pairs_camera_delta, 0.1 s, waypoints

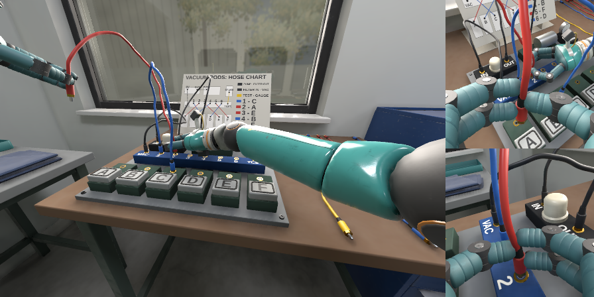R -162 -18 481, -85 4 53, 50 -28 82, 2, tips 0 -12 129, 12 4 130, -12 10 129. L -310 -137 310, 60 23 77, 71 28 -64, 2, tips 0 12 129, 12 -6 133, -12 -9 130. Base. Head 0 23. Camera 251, 0 -92 -39

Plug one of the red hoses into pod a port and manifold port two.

R: position x=+0 y=+8 z=+3 rotation rx=+0.1 ry=-0.1 rz=+0.1 grip=-2 thumb thumb_x=+0 thumb_y=+17 thumb_z=-11 index index_x=+0 index_y=-14 index_z=-9 middle middle_x=+0 middle_y=-13 middle_z=-7 | L: position x=+0 y=+0 z=+0 grip=-2 thumb thumb_x=+0 thumb_y=-11 thumb_z=-7 index index_x=+0 index_y=+11 index_z=-8 middle middle_x=+0 middle_y=+8 middle_z=-5 | base forward=+1 left=+0 turn_left=+0.0
